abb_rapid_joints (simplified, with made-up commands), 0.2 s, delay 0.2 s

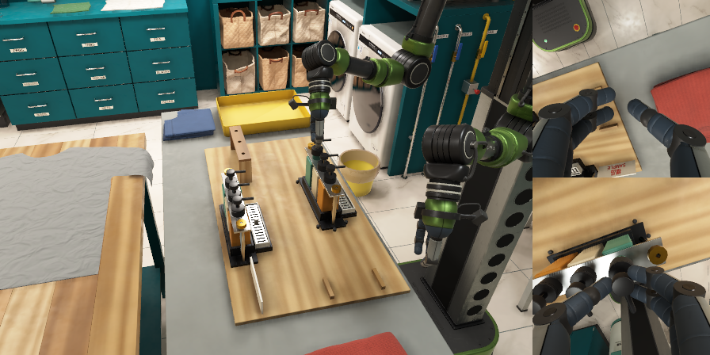R joints -13 6 106 35 -92 125, 490 -65 199, -3 -1 -100, -24 -97 2, 15, tips 0 -17 145, 12 15 146, -12 15 147. L joints 25 -3 117 -23 -84 -143, 420 422 200, -1 -4 -100, 41 91 -4, 13, tips 0 15 146, 12 -15 147, -12 -15 146. Torso joints 838. Base. Camera 856 943 835, -16 -79 -59, -98 21 -1
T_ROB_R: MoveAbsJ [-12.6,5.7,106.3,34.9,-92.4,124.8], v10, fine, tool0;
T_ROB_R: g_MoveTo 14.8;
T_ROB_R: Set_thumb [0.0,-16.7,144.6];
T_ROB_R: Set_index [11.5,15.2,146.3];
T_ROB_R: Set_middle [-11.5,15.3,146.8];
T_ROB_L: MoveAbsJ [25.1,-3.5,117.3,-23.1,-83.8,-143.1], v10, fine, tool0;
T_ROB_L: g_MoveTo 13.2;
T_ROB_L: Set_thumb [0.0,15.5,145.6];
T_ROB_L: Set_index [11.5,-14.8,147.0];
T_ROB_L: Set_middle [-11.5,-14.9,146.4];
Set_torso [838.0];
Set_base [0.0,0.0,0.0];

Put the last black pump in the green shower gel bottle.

T_ROB_R: MoveAbsJ [-12.5,5.3,105.2,34.9,-91.0,123.8], v30, fine, tool0;
T_ROB_R: g_MoveTo 14.9;
T_ROB_R: Set_thumb [0.0,-17.7,144.6];
T_ROB_R: Set_index [11.5,16.3,146.4];
T_ROB_R: Set_middle [-11.5,16.4,146.8];
T_ROB_L: Set_thumb [0.0,15.7,145.6];
T_ROB_L: Set_index [11.5,-14.5,147.3];
T_ROB_L: Set_middle [-11.5,-14.7,147.1];
